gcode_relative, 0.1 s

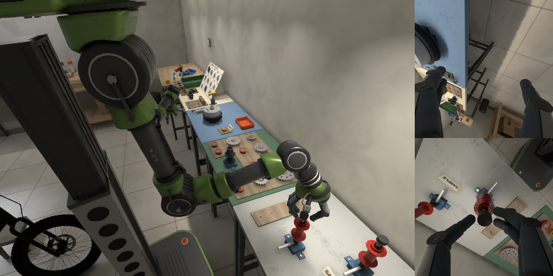R 479 -416 1025, 0 -1 -100, -57 82 -1, 31, tips 0 -24 146, 12 24 146, -12 24 147. L 377 609 955, 33 34 -88, -94 6 -33, 126, tips 0 75 145, 12 -74 147, -12 -74 147. Camera 61 -650 1620, 33 76 -56, 89 -44 -8

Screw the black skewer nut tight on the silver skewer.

T1 G91 G1 X0.0 Y0.0 Z0.0 A0.0 B0.0 C0.0 S21.4
T1 M100 (thumb) 0.0 1.7 0.0
T1 M100 (index) 0.0 -1.4 0.0
T1 M100 (middle) 0.0 -1.4 0.0
